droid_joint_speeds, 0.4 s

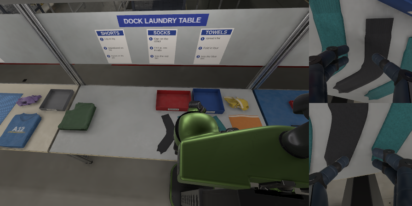R joints -25 -23 117 35 -75 116, 296 -57 110, 0 -1 -100, -8 -100 1, 42, tips 0 -30 145, 12 29 147, -12 29 147. L joints -14 5 92 34 -76 120, 504 53 122, 0 0 -100, 30 -95 0, 42, tips 0 30 145, 12 -29 146, -12 -29 147. Torso joints 768. Base. Camera -110 317 1248, 55 10 -83, 11 -99 -5

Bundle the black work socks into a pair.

[-0.48, 0.08, -0.22, -0.15, 0.39, 0.37, 0.66, 0.000, 0.000, 0.000, 0.000, 0.000, 0.000, 0.000, 0.000, 0.000, -0.12, 0.19, -0.43, -0.05, 0.34, 0.07, 0.67, 0.000, 0.000, 0.000, 0.000, 0.000, 0.000, 0.000, 0.000, 0.000, 0.000, 0.000, 0.000, 0.000]
